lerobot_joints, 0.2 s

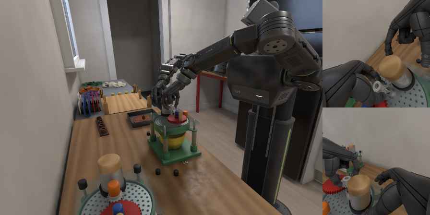R joints 112 80 -113 125 83 -32 61, 488 -208 215, 6 62 -78, 100 1 8, 72, tips 13 -3 105, 20 81 106, 5 82 105, -8 34 55, -18 33 50. L joints 123 2 -115 95 84 -53 79, 502 -118 214, 0 0 -100, -94 34 0, 23, tips 13 -21 105, 20 -57 105, 5 -57 105, -9 -36 47, -18 -35 43. Torso joints 694. Base. Camera 917 503 480, -48 -81 -34, -85 52 -5
{"right_j1.pos": 112.2, "right_j2.pos": 79.7, "right_j3.pos": -113.1, "right_j4.pos": 124.7, "right_j5.pos": 82.6, "right_j6.pos": -32.4, "right_j7.pos": 61.2, "right_grip.pos": 89, "right_thumb_x.pos": 13.0, "right_thumb_y.pos": -2.8, "right_thumb_z.pos": 104.5, "right_index_x.pos": 19.7, "right_index_y.pos": 81.4, "right_index_z.pos": 105.6, "right_middle_x.pos": 5.1, "right_middle_y.pos": 81.9, "right_middle_z.pos": 105.5, "right_ring_x.pos": -8.1, "right_ring_y.pos": 33.7, "right_ring_z.pos": 55.2, "right_little_x.pos": -17.5, "right_little_y.pos": 33.3, "right_little_z.pos": 49.6, "left_j1.pos": 122.8, "left_j2.pos": 1.7, "left_j3.pos": -115.1, "left_j4.pos": 94.9, "left_j5.pos": 83.5, "left_j6.pos": -53.3, "left_j7.pos": 79.4, "left_grip.pos": 29, "left_thumb_x.pos": 12.5, "left_thumb_y.pos": -20.8, "left_thumb_z.pos": 104.6, "left_index_x.pos": 20.0, "left_index_y.pos": -56.7, "left_index_z.pos": 105.5, "left_middle_x.pos": 5.1, "left_middle_y.pos": -57.0, "left_middle_z.pos": 105.3, "left_ring_x.pos": -8.9, "left_ring_y.pos": -35.7, "left_ring_z.pos": 47.1, "left_little_x.pos": -18.5, "left_little_y.pos": -35.4, "left_little_z.pos": 42.5, "t1.pos": 693.5, "forward.pos": 0.0, "left.pos": 0.0, "turn_left.pos": 0.0}

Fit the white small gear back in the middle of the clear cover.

{"right_j1.pos": 112.2, "right_j2.pos": 79.7, "right_j3.pos": -113.1, "right_j4.pos": 124.7, "right_j5.pos": 82.6, "right_j6.pos": -32.4, "right_j7.pos": 61.2, "right_grip.pos": 89, "right_thumb_x.pos": 12.8, "right_thumb_y.pos": -3.3, "right_thumb_z.pos": 104.5, "right_index_x.pos": 19.8, "right_index_y.pos": 81.4, "right_index_z.pos": 105.6, "right_middle_x.pos": 5.1, "right_middle_y.pos": 82.1, "right_middle_z.pos": 105.5, "right_ring_x.pos": -8.1, "right_ring_y.pos": 33.7, "right_ring_z.pos": 54.9, "right_little_x.pos": -17.3, "right_little_y.pos": 33.3, "right_little_z.pos": 49.8, "left_j1.pos": 122.1, "left_j2.pos": 1.5, "left_j3.pos": -115.6, "left_j4.pos": 95.0, "left_j5.pos": 82.5, "left_j6.pos": -52.9, "left_j7.pos": 80.2, "left_grip.pos": 11, "left_thumb_x.pos": 13.2, "left_thumb_y.pos": -32.9, "left_thumb_z.pos": 101.6, "left_index_x.pos": 18.9, "left_index_y.pos": -50.2, "left_index_z.pos": 104.2, "left_middle_x.pos": 5.1, "left_middle_y.pos": -51.5, "left_middle_z.pos": 103.6, "left_ring_x.pos": -9.1, "left_ring_y.pos": -35.9, "left_ring_z.pos": 47.0, "left_little_x.pos": -18.2, "left_little_y.pos": -35.4, "left_little_z.pos": 42.5, "t1.pos": 693.5, "forward.pos": 0.3, "left.pos": 0.0, "turn_left.pos": 0.0}
